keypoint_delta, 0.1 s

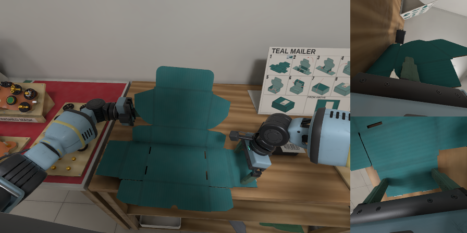R 237 542 280, -18 98 1, 6 0 100, 110. L -89 437 438, 100 2 -6, 2 -100 0, 0. Base. Head 9 46. Camera 1358, 0 72 69, 100 0 0

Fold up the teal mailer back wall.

R501516500500499504500499495 L500485474498518473495518474 B500500500
